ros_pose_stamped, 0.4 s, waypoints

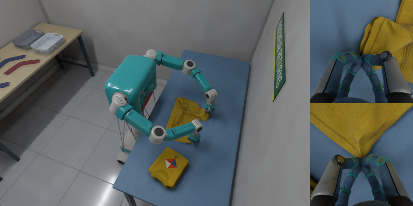R 545 -150 34, 1 -1 -100, 100 1 1, 0, tips 0 -7 119, 8 0 120, 0 6 118, -5 0 118. L 600 164 46, 11 0 -99, -71 -70 -8, 4, tips 0 8 118, 6 0 117, 0 -9 118, -8 0 118. Base. Camera 617 -967 1383, -27 60 -75, 93 37 -4
right_pose: {position: {x: 0.5446, y: -0.1501, z: 0.0337}, orientation: {x: 0.703, y: 0.711, z: 0.001, w: 0.005}}
right_gripper: {position: 0.0000}
right_thumb: {thumb_x: 0.0000, thumb_y: -0.0075, thumb_z: 0.1194}
right_index: {index_x: 0.0077, index_y: 0.0000, index_z: 0.1195}
right_middle: {middle_x: 0.0000, middle_y: 0.0056, middle_z: 0.1184}
right_ring: {ring_x: -0.0050, ring_y: 0.0000, ring_z: 0.1180}
left_pose: {position: {x: 0.6003, y: 0.1636, z: 0.0455}, orientation: {x: -0.920, y: 0.387, z: -0.052, w: 0.020}}
left_gripper: {position: 0.0037}
left_thumb: {thumb_x: 0.0000, thumb_y: 0.0084, thumb_z: 0.1180}
left_index: {index_x: 0.0062, index_y: 0.0000, index_z: 0.1171}
left_middle: {middle_x: 0.0000, middle_y: -0.0087, middle_z: 0.1184}
left_ring: {ring_x: -0.0076, ring_y: 0.0000, ring_z: 0.1179}
base: {forward: 0.0000, left: 0.0000, turn_left: 0.000}

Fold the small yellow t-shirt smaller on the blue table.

right_pose: {position: {x: 0.5401, y: -0.1497, z: 0.0397}, orientation: {x: 0.707, y: 0.708, z: 0.000, w: 0.000}}
right_thumb: {thumb_x: 0.0000, thumb_y: 0.0143, thumb_z: 0.1025}
right_index: {index_x: -0.0241, index_y: 0.0000, index_z: 0.0905}
right_middle: {middle_x: 0.0000, middle_y: -0.0231, middle_z: 0.0915}
right_ring: {ring_x: 0.0227, ring_y: 0.0000, ring_z: 0.0922}
left_pose: {position: {x: 0.5845, y: 0.1627, z: 0.0655}, orientation: {x: -0.921, y: 0.387, z: -0.047, w: 0.020}}
left_gripper: {position: 0.0000}
left_thumb: {thumb_x: 0.0000, thumb_y: -0.0103, thumb_z: 0.1038}
left_index: {index_x: -0.0196, index_y: 0.0000, index_z: 0.0948}
left_middle: {middle_x: 0.0000, middle_y: 0.0200, middle_z: 0.0933}
left_ring: {ring_x: 0.0212, ring_y: 0.0000, ring_z: 0.0928}
base: {forward: -0.0003, left: 0.0000, turn_left: 0.000}
